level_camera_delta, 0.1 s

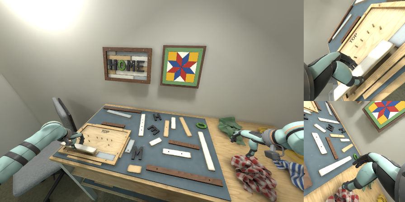R 377 404 264, 0 100 0, -17 1 99, 58, tips 13 4 105, 18 75 106, 3 75 105. L -442 560 377, -13 97 -19, -19 -21 -96, 30, tips 13 -17 104, 18 -59 105, 3 -60 105. Base. Head 0 27. Camera 622, 0 54 84, 100 0 0

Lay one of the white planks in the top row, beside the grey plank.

R500500500500500500501t500500500i500500500m500500500 L501500500500500500485t502486497i500509498m500505499 B500500500 E500500
